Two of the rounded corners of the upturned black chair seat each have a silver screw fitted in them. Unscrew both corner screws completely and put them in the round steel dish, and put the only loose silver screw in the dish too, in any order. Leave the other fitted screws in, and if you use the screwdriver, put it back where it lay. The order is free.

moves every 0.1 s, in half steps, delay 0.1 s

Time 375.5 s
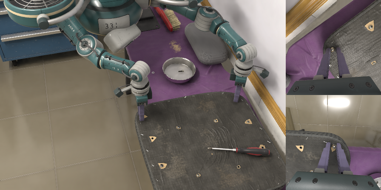C549 R498779462503600496490504599018e451720496 L595779487504600496464498407018e561715535

R509506505505628493500 L508502504505628493500
R511506504504628492500 L508502501503628495500
R510506503504626492500 L506502501505626493500
R506504501502626493500 L501502502505626493500
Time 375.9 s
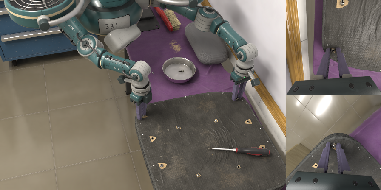C549 R499779463503600497567500574018e451721497 L596779487504600496407502465018e561715535

R503504500503628495500 L500504503505628493500
R499504506506628495500 L501504504506628495500
R498506507505628493500 L501504507506628495500
R498506507505628493500 L501504507506628495500
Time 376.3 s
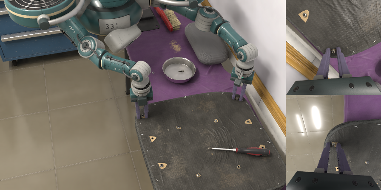C549 R499779462504600496599497511018e452722497 L596778486504600495407505536018e561715535

R501506507506628495500 L502504509506628495500
R505506509506626495500 L502504506505626493500
R506506511505628493500 L502504506505628493500
R505506509505626493500e496506498 L506504508505626493500
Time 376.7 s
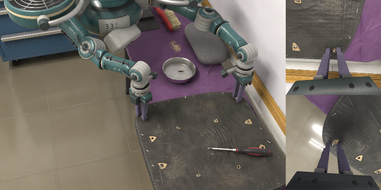C549 R498779462503600496567495426018e452723498 L595778486503600495474505596018e561715534

R505506506505626493482 L506504508507626492482
R507506505505626493500 L508504507507626492500
R509506508505620493500 L507504505505622493500
R511506507503582495500 L508502504502582496500
